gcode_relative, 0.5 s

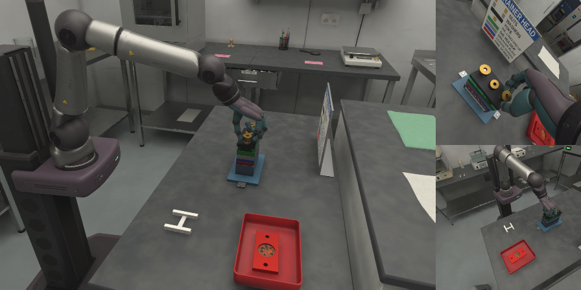R 631 10 145, 0 0 -100, 97 23 0, 25, tips 15 26 125, 24 66 126, 6 67 125, -10 40 66, -21 39 59. Base. Camera 647 -813 573, -11 87 -49, 99 13 1

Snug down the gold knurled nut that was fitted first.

G91 G1 X-2.1 Y-0.3 Z-2.1 A0.0 B0.0 C-7.2 S8.1
M100 (thumb) 0.8 8.6 -2.9
M100 (index) -0.7 -5.5 -1.6
M100 (middle) 0.0 -5.6 -1.3
M100 (ring) 0.0 0.0 -2.1
M100 (little) -0.3 0.0 -1.1
